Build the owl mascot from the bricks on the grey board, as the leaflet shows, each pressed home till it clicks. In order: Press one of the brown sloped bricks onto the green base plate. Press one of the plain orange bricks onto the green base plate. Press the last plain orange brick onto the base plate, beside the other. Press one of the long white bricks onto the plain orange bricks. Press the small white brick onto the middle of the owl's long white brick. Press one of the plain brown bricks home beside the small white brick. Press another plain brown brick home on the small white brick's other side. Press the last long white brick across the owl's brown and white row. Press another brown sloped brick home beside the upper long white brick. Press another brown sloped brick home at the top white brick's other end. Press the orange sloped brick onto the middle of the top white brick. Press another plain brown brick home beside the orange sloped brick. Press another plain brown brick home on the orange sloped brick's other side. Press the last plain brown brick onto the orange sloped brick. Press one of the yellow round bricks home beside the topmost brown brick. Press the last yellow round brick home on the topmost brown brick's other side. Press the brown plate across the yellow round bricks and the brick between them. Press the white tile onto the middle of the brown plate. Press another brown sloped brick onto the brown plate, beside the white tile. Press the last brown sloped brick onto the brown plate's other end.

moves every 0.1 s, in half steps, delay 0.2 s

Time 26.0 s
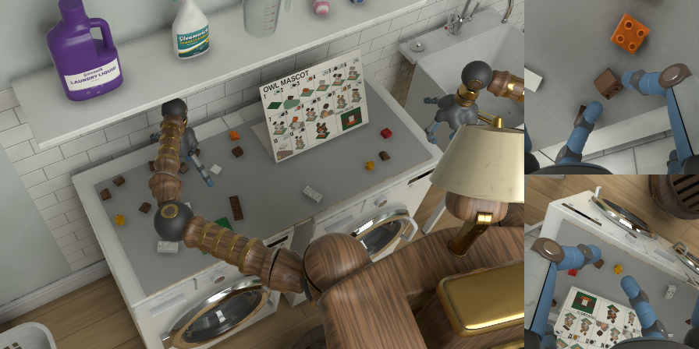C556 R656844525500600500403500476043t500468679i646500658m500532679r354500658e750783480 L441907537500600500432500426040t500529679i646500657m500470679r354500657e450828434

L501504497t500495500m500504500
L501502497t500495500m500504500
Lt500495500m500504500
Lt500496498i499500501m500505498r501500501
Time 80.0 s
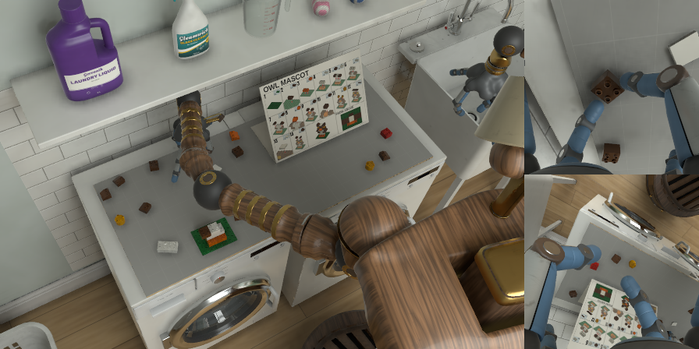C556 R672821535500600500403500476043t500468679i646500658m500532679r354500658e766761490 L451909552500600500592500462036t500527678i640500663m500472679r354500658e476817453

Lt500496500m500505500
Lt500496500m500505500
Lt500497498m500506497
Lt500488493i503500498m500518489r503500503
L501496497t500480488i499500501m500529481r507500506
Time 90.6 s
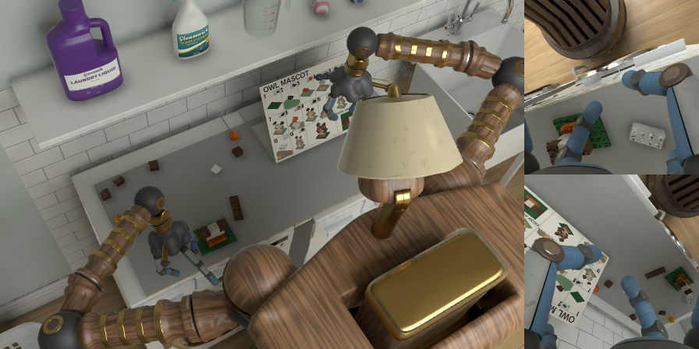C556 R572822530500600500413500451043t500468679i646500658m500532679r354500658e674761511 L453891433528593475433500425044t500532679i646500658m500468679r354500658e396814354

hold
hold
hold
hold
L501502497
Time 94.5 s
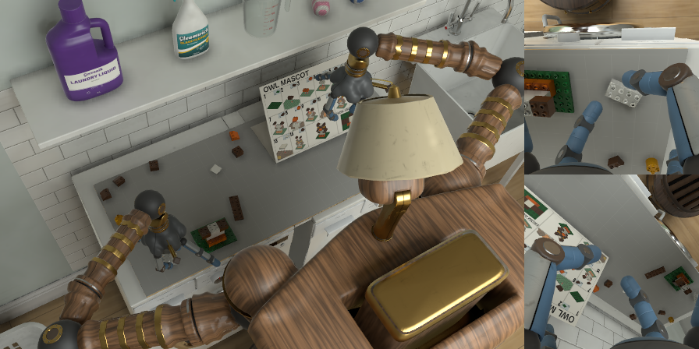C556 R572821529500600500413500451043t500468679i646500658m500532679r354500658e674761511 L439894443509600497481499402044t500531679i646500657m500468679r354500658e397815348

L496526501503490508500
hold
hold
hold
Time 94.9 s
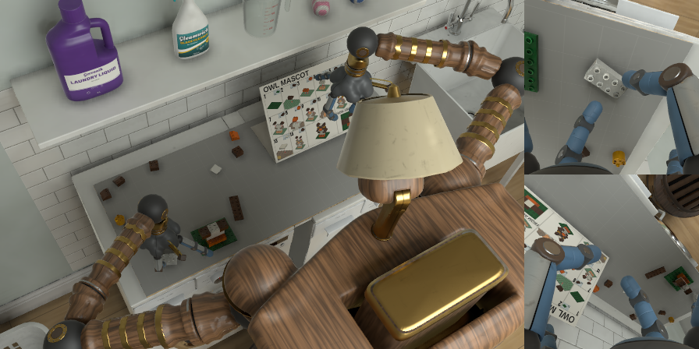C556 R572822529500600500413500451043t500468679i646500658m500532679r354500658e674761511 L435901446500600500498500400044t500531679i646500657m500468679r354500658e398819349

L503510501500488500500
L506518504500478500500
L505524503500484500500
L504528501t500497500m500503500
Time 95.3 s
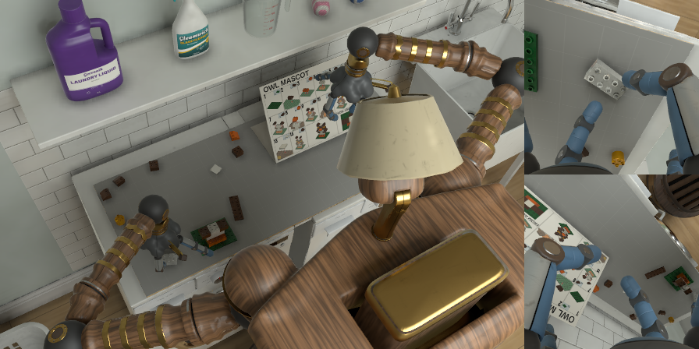C556 R572822529500600500413500451043t500468679i646500658m500532679r354500658e674761511 L435902446500600500504500400044t500531679i646500657m500468679r354500658e399821349

L502528499t500495500m500506500
L499524498t500495500
L499514498t500495500m500506500
L501506497t500495500m500506500
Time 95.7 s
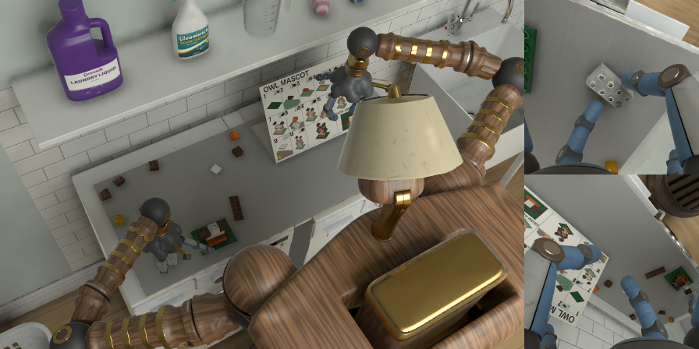C556 R572822529500600500413500451043t500468679i646500658m500532679r354500658e674761511 L435908447500600500508500400037t500528679i646500657m500472679r354500658e400825349

Lt500495500m500506500e497492503
Lt500499500m500502499
Lt500492495i497500502m500514492r503500502
Lt500483490i494500505m500527484r508500506
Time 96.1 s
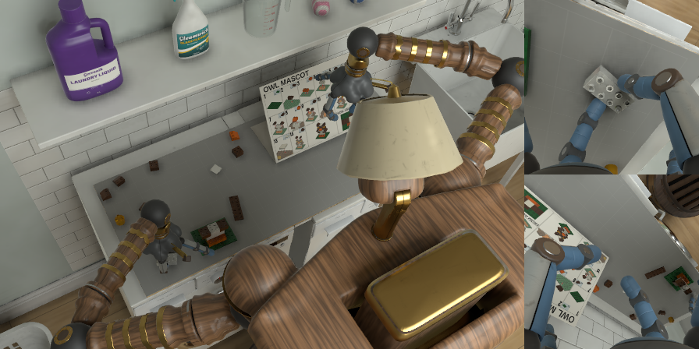C556 R572822529500600500413500451043t500468679i646500658m500532679r354500658e674761511 L435909447500600500508500400028t500524679i646500657m500476680r354500658e400824350

Lt500477485i492500506m500534477r508500506
L502496499i492500506m500533478r508500506
L502470499i492500506r508500506
L504442501500498500500t500478487i492500506r508500505
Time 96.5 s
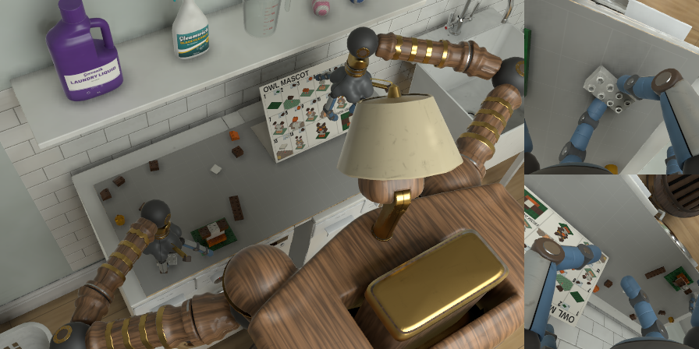C556 R572822529500600500413500451043t500468679i646500658m500532679r354500658e674761511 L435909447500600500508500400025t500522678i640500663m500478678r362500663e400824350

L518416511501490502500i492500505r508500505
L542404524500482500500i492500505r508500505e486472547
L572422544498474501500i492500505r507500504e488484584
L596448559498470501500i492500505r507500504
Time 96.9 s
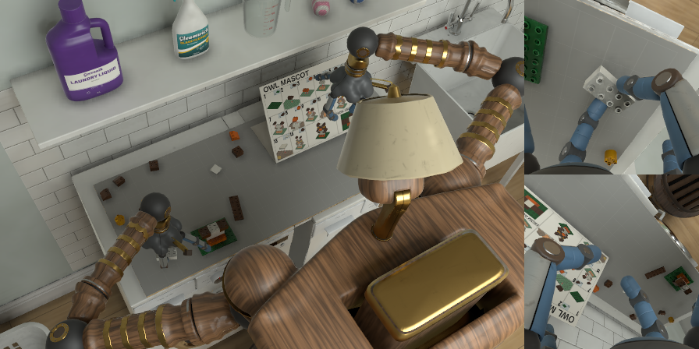C556 R572821529500600500413500451043t500468679i646500658m500532679r354500658e674761511 L438894448500600501513501401025t500522678i630500669m500478678r371500669e398819354

L611472566500468500500i491500505r507500504
L611490566500468500500e522530628
L597508558500474500500i495500502r506500503e527528613
L578520545500482500500e529528587
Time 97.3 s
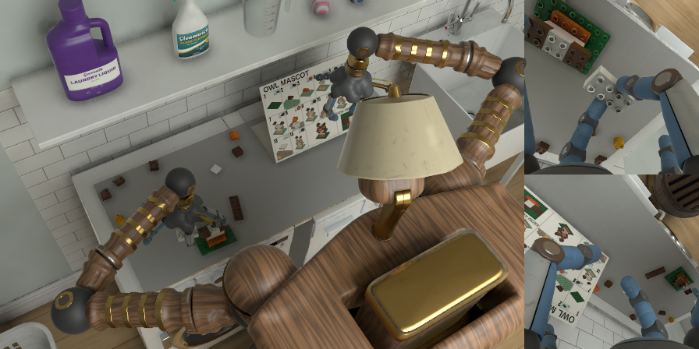C556 R572822530500600500413500451043t500468679i646500658m500532679r354500658e674761511 L459884461499600500536500407025t500522678i620500675m500478678r379500674e400822380

L546530525i497500501r504500502e521526544
L517534507501498497500e511522507
L501524497e504512492
L499510496502500499500
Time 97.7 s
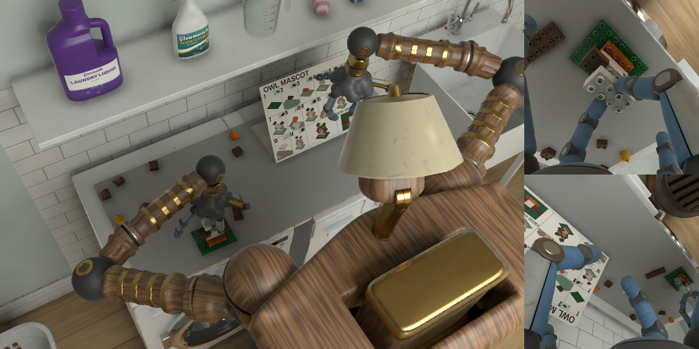C556 R572822530500600500413500451043t500468679i646500658m500532679r354500658e674761511 L473888469499600499546499411025t500522678i616500677m500478678r384500677e405828392

L499502498
hold
hold
L497504497502500499500
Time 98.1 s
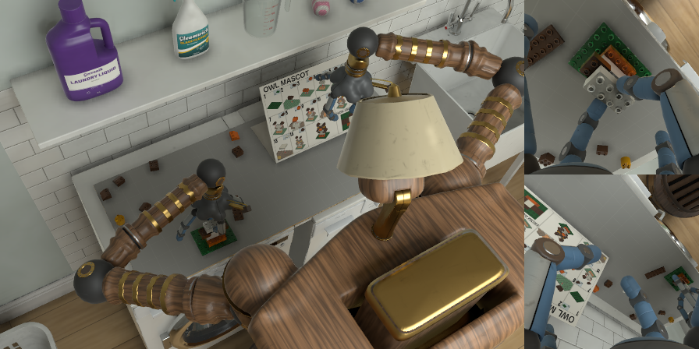C556 R572822529500600500413500451043t500468679i646500658m500532679r354500658e674761511 L473890469500600500546500411025t500522678i616500677m500478678r385500677e405828391

L494506496504500499500
L496508495
L499508496
L501506497
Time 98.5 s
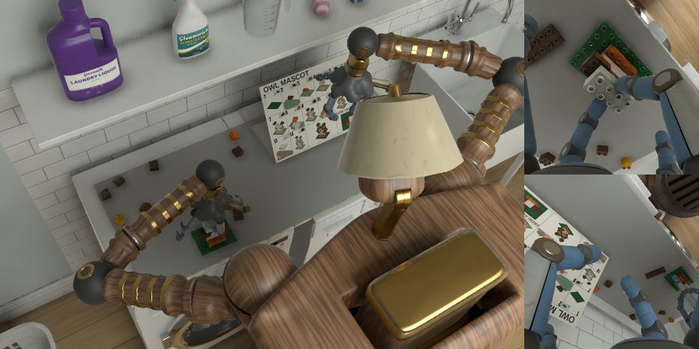C556 R572822529500600500413500451043t500468679i646500658m500532679r354500658e674761511 L472891469500600501546501411025t500522678i616500677m500478678r385500677e405829389

L501506497
L501508497
L499512498
L499524498
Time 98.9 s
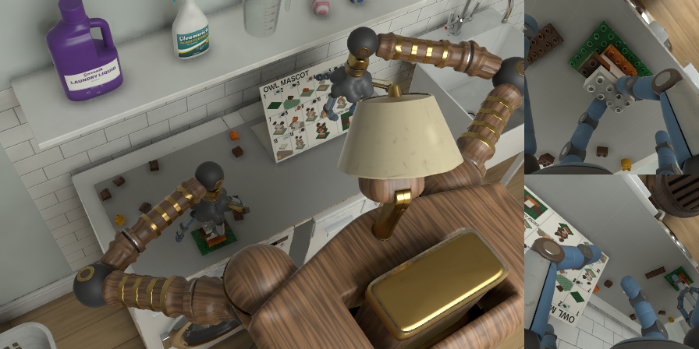C556 R572822530500600500413500451043t500468679i646500658m500532679r354500658e674761511 L472892469500600501546501411025t500522678i616500677m500478678r385500677e405829389

L499532498
L501530497
hold
hold
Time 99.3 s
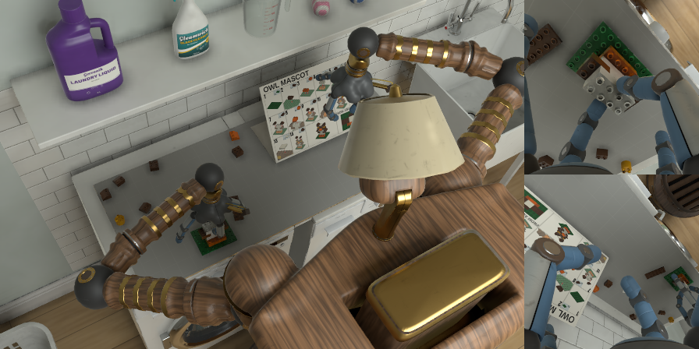C556 R572821529500600500413500451043t500468679i646500658m500532679r354500658e674761511 L472894469500600501546501411024t500521677i616500677m500477677r385500677e406830388

hold
L499512498t500484492m500526486
L499500498t500495497m500509496
L499500498t500500499m499500500
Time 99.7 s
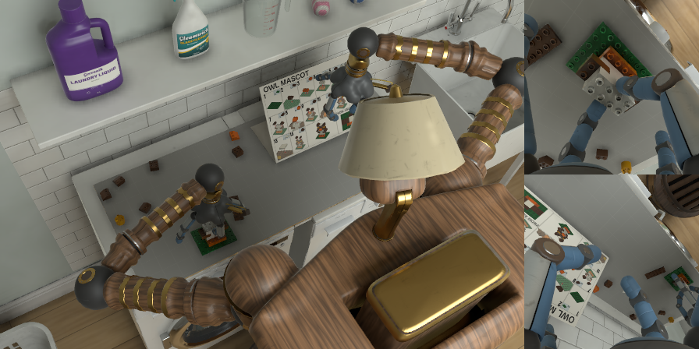C556 R572822529500600500413500451043t500468679i646500658m500532679r354500658e674761511 L472894469500600501546501411024t500521677i616500677m500477677r385500677e406830388

L499500498t500501499m500499499
L499496498t500501499m500498499
L499490498t500501499m500498499
L497470499t500504500i506500497m500495500r494500497e492478507
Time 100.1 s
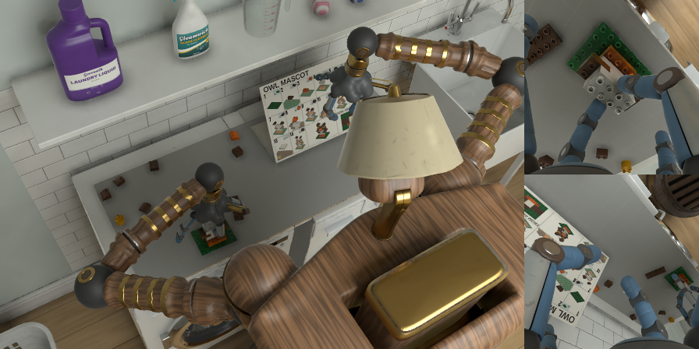C556 R572822530500600500413500451043t500468679i646500658m500532679r354500658e674761511 L472893469500600501546501411029t500524677i616500677m500475678r385500677e405830389

L488452502500502500500t500506501i516500491m500494501r484500491
L448458515500508500500t500505502i517500491r483500491
L406478529498512501500t500503501i517500490m500497501r483500490
L384502537498510501500t500502501i513500491r486500490
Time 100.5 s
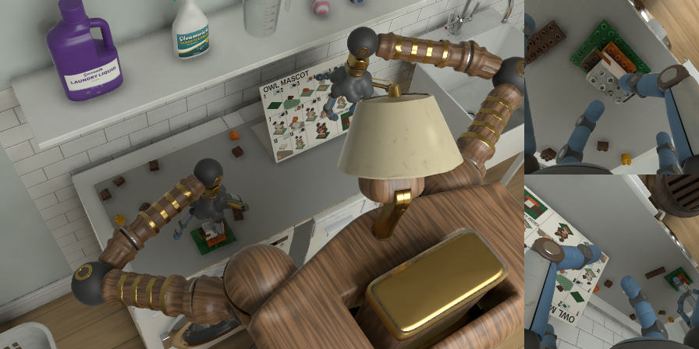C556 R572822530500600500413500451043t500468679i646500658m500532679r354500658e674761511 L470886470500600501545501411039t500529677i625500672m500470678r376500672e403825388

L380520538i512500491r487500490e487478479
L381528540i509500493e491484486
L382528544501498502500i506500495e495488497
L385526547503494501500r498500498e499492511
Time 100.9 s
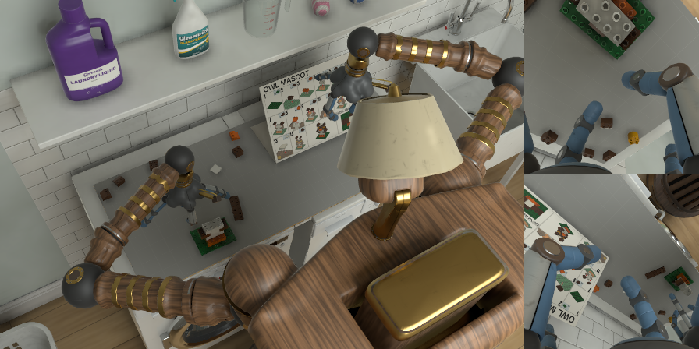C556 R572822529500600500413500451043t500468679i646500658m500532679r354500658e674761511 L445887479500600500540500408043t500531679i642500661m500469678r358500661e400820384

L386526549503494501500e502494518
L386526551501494502500i502500498r499500499e504490530
L387526553501494504500e507492540
L387528553503494503500e510494549
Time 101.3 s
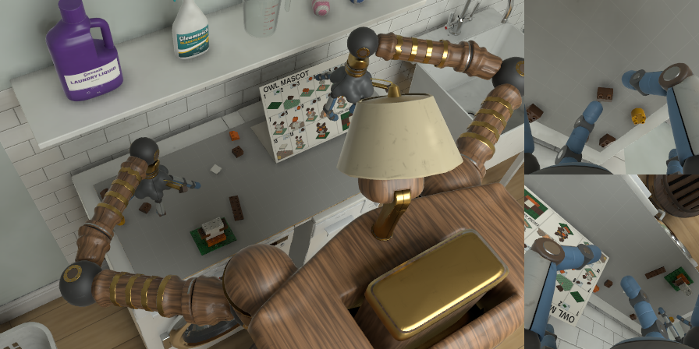C556 R572821529500600500413500451043t500468679i646500658m500532679r354500658e674761511 L420892489501600499542499409043t500531679i644500660m500469678r355500658e400818388

L390528550e513494552
L400524546501498504500e517492556
L414522539501498504500e518494555
L438518529e517496545
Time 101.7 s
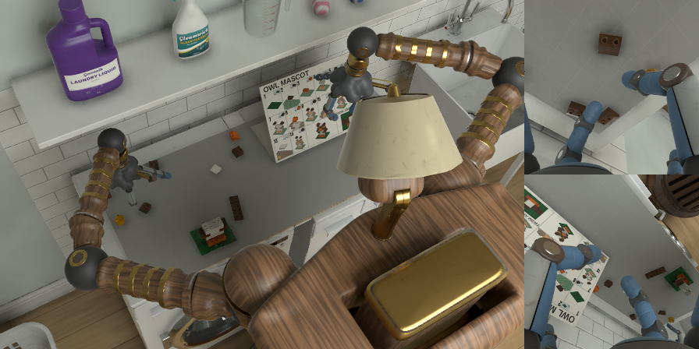C556 R572822529500600500413500451043t500468679i646500658m500532679r354500658e674761511 L395898501502600499545499411043t500531679i644500660m500469678r354500657e403816400

L458512518e513496532
L480506509503498503500
hold
hold
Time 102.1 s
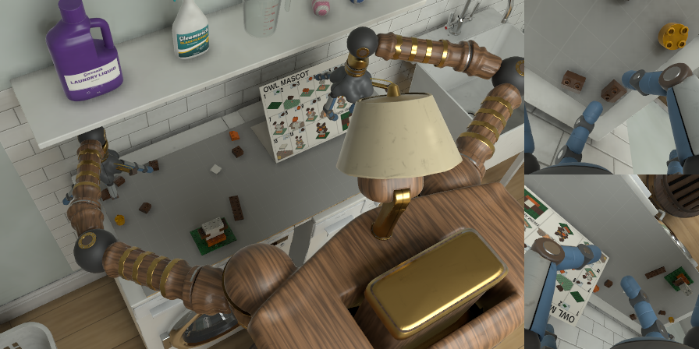C556 R572822530500600500413500451043t500468679i646500658m500532679r354500658e674761510 L383901507501600499546499411043t500531679i644500660m500469678r354500657e406816407

L487510500
L478518503501498502500
L484526503
L496528499t500498500i502500498m500502500
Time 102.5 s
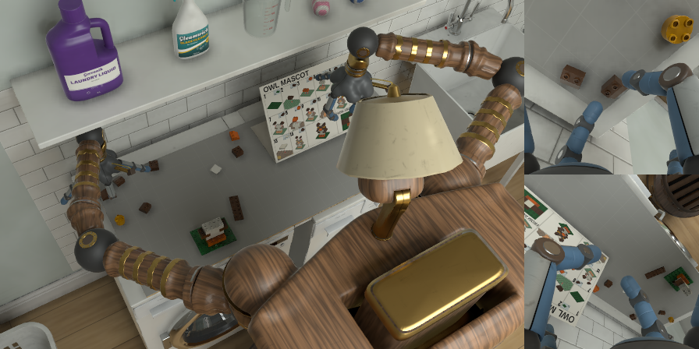C556 R572822529500600500413500451043t500468679i646500658m500532679r354500658e674761510 L380902508500600500547500412043t500531679i644500660m500469678r354500657e407816408

L501526496t500495500m500504500
L501524497
L502516499t500495500m500504500
L502506499t500495500m500504500
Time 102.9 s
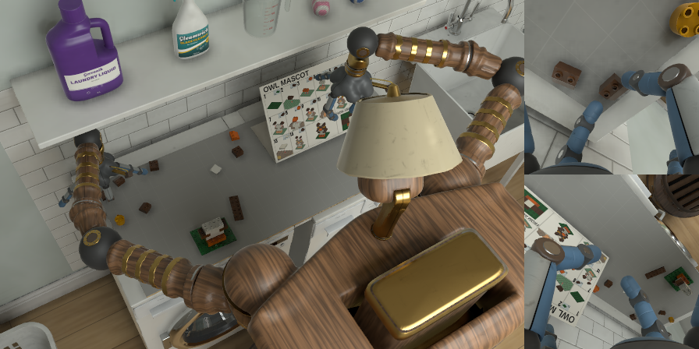C556 R572822529500600500413500451043t500468679i646500658m500532679r354500658e674761510 L379907508500600500547500412038t500528679i643500660m500471679r354500657e408819409

Lm500504500
Lt500495500m500504500
Lt500499500m500501500
Lt500491495i501500499m500513493r504500503
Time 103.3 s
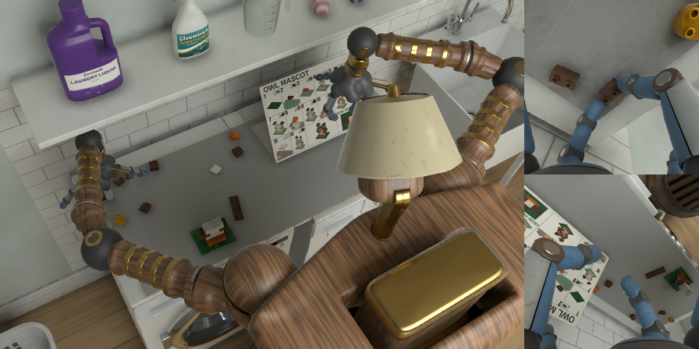C556 R572822529500600500413500451043t500468679i646500658m500532679r354500658e674761510 L379909508500600500547500412029t500523679i643500660m500474679r354500657e408820409

Lt500483489i497500502m500526484r507500506
L499498498t500477485i494500505m500533478r508500506
L501476497t500479487i492500506r508500506
L507452496t500479487i494500504m500532480r508500506e487474494
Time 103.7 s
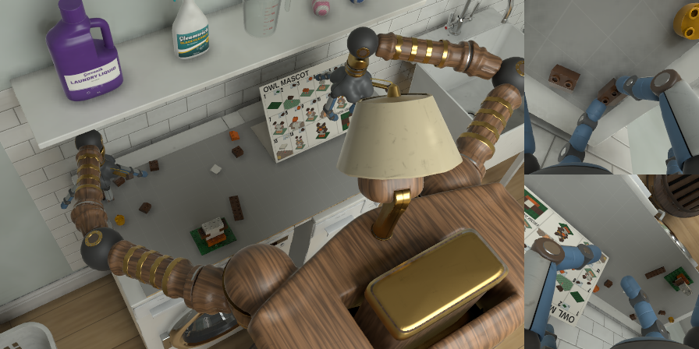C556 R572822529500600500413500451043t500468679i646500658m500532679r354500658e674761510 L379909508500600500547500412025t500521678i637500665m500476678r360500662e408819409

L537450479i496500503r508500505e478478467
L571462459i499500501r508500505e475494445
L593474450i501500499r508500505e478504440
L602480445r508500505
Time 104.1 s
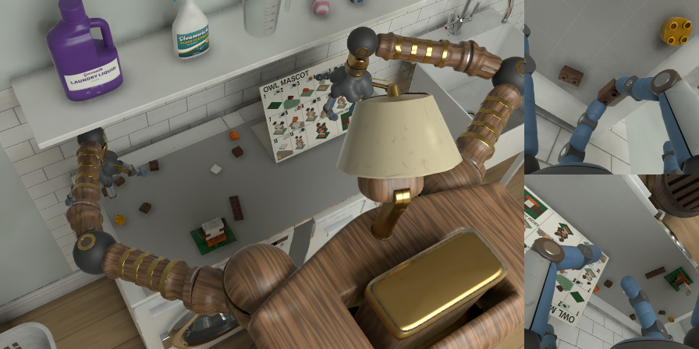C556 R572822529500600500413500451043t500468679i646500658m500532679r354500658e674761510 L387899504499600501548501412025t500521677i629500671m500476678r369500669e404816401

L606482444r507500504
L606482445497502497500i497500502r508500504e492510458
L606484445i495500503r507500504e494504468
L606484445e496508470
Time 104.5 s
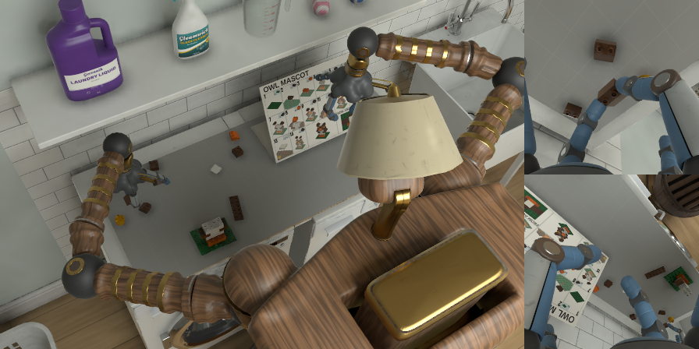C556 R572822529500600500413500451043t500468679i646500658m500532679r354500658e674761510 L409894492499600501547501412025t500521677i629500671m500476678r378500674e400818388

L606482444i498500501r504500502e499514473
L606482444i498500501e500510481
L606482444e502512487
L606482445e504514494
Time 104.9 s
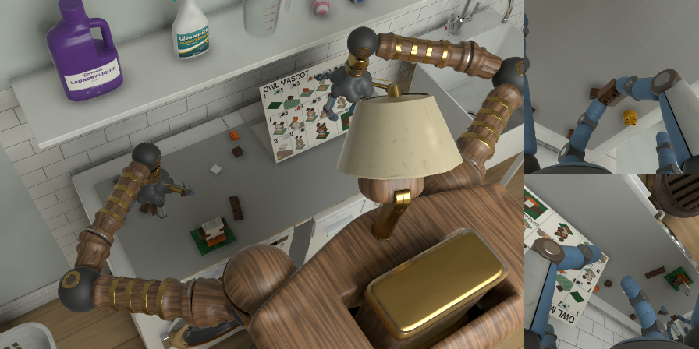C556 R572822529500600500413500451043t500468679i646500658m500532679r354500658e674761511 L432890480499600501547501412025t500521677i624500674m500476678r384500677e400820381

L606484445i498500501e504512501
L602486447e507514508
L585494457e506512511
L563506468e508516510
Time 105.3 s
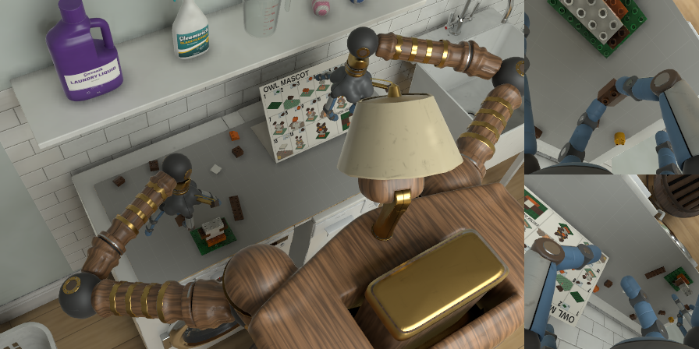C556 R572822529500600500413500451043t500468679i646500658m500532679r354500658e674761511 L454886468499600500547501412025t500521677i622500675m500476678r384500677e400823380

L534522482i498500501
L512532492
L501522497
L499508498
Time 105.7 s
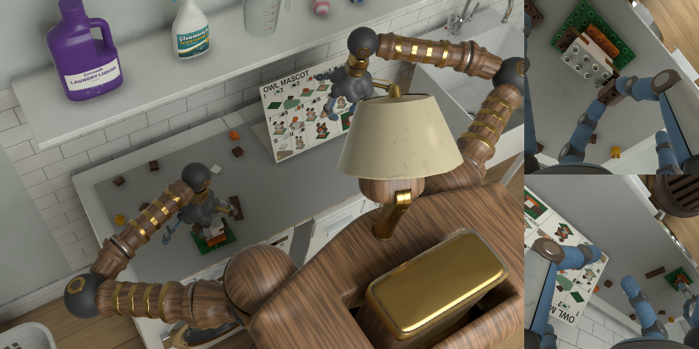C556 R572822530500600500413500451043t500468679i646500658m500532679r354500658e674761511 L463889464499600500547500412025t500521677i621500675m500476678r384500677e402827380

L501502497500502500500
hold
hold
L501506497502502499500
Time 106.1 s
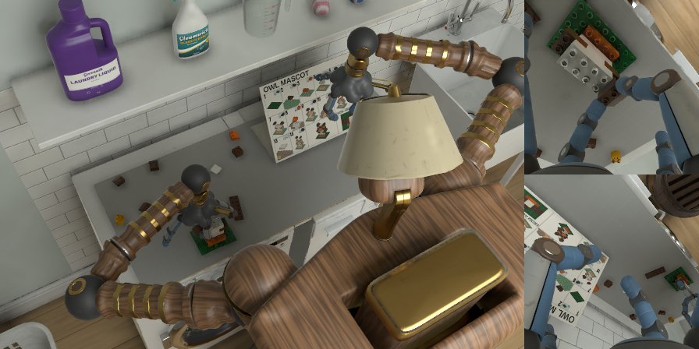C556 R572822529500600500413500451043t500468679i646500658m500532679r354500658e674761511 L463890464500600500546500411025t500521677i621500675m500476678r384500677e402827380

L504510499503502501500
L504508499503502501500
L501506497
L499506498
